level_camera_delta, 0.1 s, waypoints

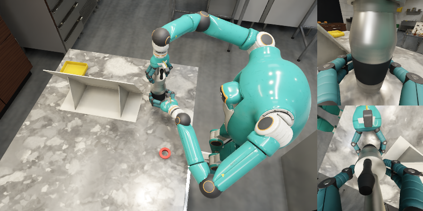R 19 788 709, -2 100 0, -89 -1 -45, 59, tips 0 -39 145, 12 36 146, -12 38 146. L 20 913 702, -47 25 85, 87 1 48, 70, tips 0 46 145, 12 -41 147, -12 -41 146. Base. Camera 1912, 2 82 57, 100 -2 0

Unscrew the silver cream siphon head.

R500498500500471499486t500535488i500470492m500471493 L501499499500501500485t500463491i500530494m500530494 B501500500
